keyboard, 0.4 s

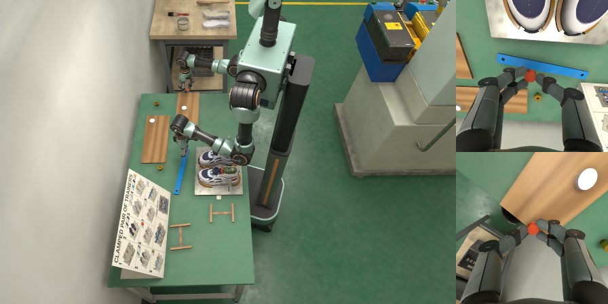R -230 1396 1378, 0 100 1, -69 0 -73, 13, tips 0 -15 145, 12 15 147, -12 14 146. L -202 1333 861, -1 100 0, 3 1 -100, 12, tips 0 14 146, 12 -16 147, -12 -13 147. Base. Camera 2323, 2 84 54, 100 -2 0

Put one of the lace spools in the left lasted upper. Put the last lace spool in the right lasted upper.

R> x13 L> d63 r32 s48 x12
